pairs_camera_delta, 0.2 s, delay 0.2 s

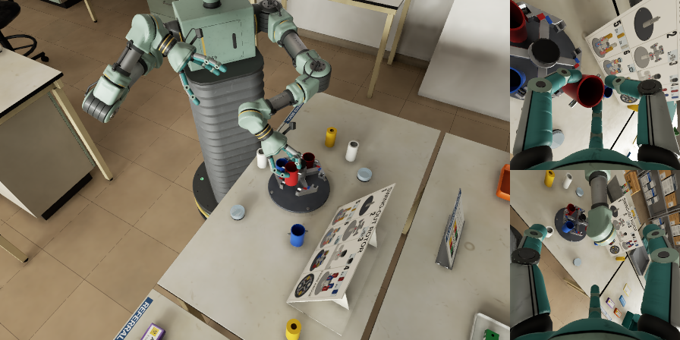R -137 -283 1106, 76 57 30, -10 56 -82, 142, tips 0 -82 147, 71 41 147, -71 41 147. L 133 -9 1217, 62 70 34, 60 -16 -78, 45, tips 0 25 143, 30 -13 146, -30 -13 145. Base. Camera 1159, -4 -63 -78

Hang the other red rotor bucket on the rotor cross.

R: position x=+1 y=-1 z=+0 rotation rx=-0.1 ry=+0.0 rz=+0.0 | L: position x=-1 y=+17 z=+21 rotation rx=+0.0 ry=+0.0 rz=+0.7 grip=-15 thumb thumb_x=+0 thumb_y=+0 thumb_z=+1 index index_x=-13 index_y=+3 index_z=-3 middle middle_x=+13 middle_y=+3 middle_z=-3 | base forward=+0 left=+0 turn_left=+0.0
